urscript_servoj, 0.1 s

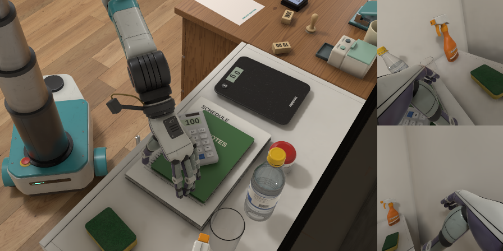R joints 13 15 -23 112 15 -45 51, 555 -18 284, 38 66 -65, 92 -20 34, 93, tips 15 -10 122, 21 103 119, 4 105 123, -13 105 119, -28 101 98. L joints 19 24 3 69 16 -48 31, 592 416 78, 19 -19 -96, -82 -57 -5, 93, tips 15 10 122, 21 -103 119, 4 -105 123, -13 -105 119, -28 -102 98. Torso joints 572. Camera 1038 377 821, -61 12 -79, 15 99 3
servoj([0.2255, 0.2608, -0.3990, 1.9472, 0.2631, -0.7769, 0.8963]) # right
rq_move(0) # right
set_thumb([0.015, -0.010, 0.122]) # right
set_index([0.021, 0.103, 0.119]) # right
set_middle([0.004, 0.105, 0.123]) # right
set_ring([-0.013, 0.105, 0.119]) # right
set_little([-0.028, 0.101, 0.098]) # right
servoj([0.3278, 0.4160, 0.0462, 1.2067, 0.2878, -0.8331, 0.5465]) # left
rq_move(0) # left
set_thumb([0.015, 0.010, 0.122]) # left
set_index([0.021, -0.103, 0.119]) # left
set_middle([0.004, -0.105, 0.123]) # left
set_ring([-0.013, -0.105, 0.119]) # left
set_little([-0.028, -0.102, 0.098]) # left
set_torso([0.572])

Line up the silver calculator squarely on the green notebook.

servoj([0.2269, 0.2611, -0.3985, 1.9440, 0.2645, -0.7758, 0.8961]) # right
servoj([0.2722, 0.3785, 0.1134, 1.3136, 0.1499, -0.8938, 0.6988]) # left
set_thumb([0.016, 0.010, 0.122]) # left
